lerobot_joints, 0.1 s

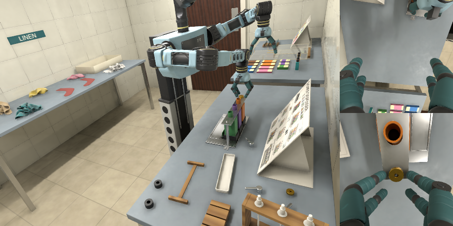R joints 89 -3 -102 92 -92 78 83, 345 105 151, 0 0 -100, -98 -22 0, 33, tips 19 -25 131, 19 25 131, -19 24 131, -19 -25 131. L joints 120 72 -100 122 -72 101 -108, 378 278 347, 0 0 -100, -93 -36 0, 112, tips 19 66 131, 19 -67 131, -19 -66 131, -19 66 131. Torso joints 761. Base. Camera 911 -934 686, -68 57 -46, 70 69 -17
{"right_j1.pos": 88.9, "right_j2.pos": -2.9, "right_j3.pos": -102.4, "right_j4.pos": 92.3, "right_j5.pos": -91.8, "right_j6.pos": 77.7, "right_j7.pos": 83.1, "right_grip.pos": 30, "right_thumb_x.pos": 18.7, "right_thumb_y.pos": -24.7, "right_thumb_z.pos": 131.4, "right_index_x.pos": 18.6, "right_index_y.pos": 24.7, "right_index_z.pos": 130.7, "right_middle_x.pos": -18.6, "right_middle_y.pos": 24.4, "right_middle_z.pos": 131.0, "right_ring_x.pos": -18.6, "right_ring_y.pos": -24.7, "right_ring_z.pos": 130.7, "left_j1.pos": 120.4, "left_j2.pos": 72.4, "left_j3.pos": -99.7, "left_j4.pos": 122.3, "left_j5.pos": -72.1, "left_j6.pos": 101.5, "left_j7.pos": -108.1, "left_grip.pos": 100, "left_thumb_x.pos": 18.6, "left_thumb_y.pos": 66.2, "left_thumb_z.pos": 131.1, "left_index_x.pos": 18.6, "left_index_y.pos": -66.6, "left_index_z.pos": 130.6, "left_middle_x.pos": -18.6, "left_middle_y.pos": -65.9, "left_middle_z.pos": 130.7, "left_ring_x.pos": -18.6, "left_ring_y.pos": 65.8, "left_ring_z.pos": 131.0, "t1.pos": 760.6, "forward.pos": 0.0, "left.pos": 0.0, "turn_left.pos": 0.0}

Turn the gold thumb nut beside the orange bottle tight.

{"right_j1.pos": 89.4, "right_j2.pos": -1.9, "right_j3.pos": -102.9, "right_j4.pos": 95.3, "right_j5.pos": -92.0, "right_j6.pos": 77.3, "right_j7.pos": 49.6, "right_grip.pos": 30, "right_thumb_x.pos": 18.7, "right_thumb_y.pos": -24.7, "right_thumb_z.pos": 131.4, "right_index_x.pos": 18.6, "right_index_y.pos": 24.6, "right_index_z.pos": 130.6, "right_middle_x.pos": -18.6, "right_middle_y.pos": 23.9, "right_middle_z.pos": 131.2, "right_ring_x.pos": -18.6, "right_ring_y.pos": -24.8, "right_ring_z.pos": 130.7, "left_j1.pos": 120.4, "left_j2.pos": 72.4, "left_j3.pos": -99.7, "left_j4.pos": 122.3, "left_j5.pos": -72.1, "left_j6.pos": 101.5, "left_j7.pos": -108.1, "left_grip.pos": 100, "left_thumb_x.pos": 18.6, "left_thumb_y.pos": 66.2, "left_thumb_z.pos": 130.7, "left_index_x.pos": 18.6, "left_index_y.pos": -66.5, "left_index_z.pos": 130.6, "left_middle_x.pos": -18.6, "left_middle_y.pos": -65.8, "left_middle_z.pos": 130.8, "left_ring_x.pos": -18.6, "left_ring_y.pos": 65.1, "left_ring_z.pos": 131.3, "t1.pos": 760.6, "forward.pos": 0.0, "left.pos": -0.1, "turn_left.pos": 0.0}
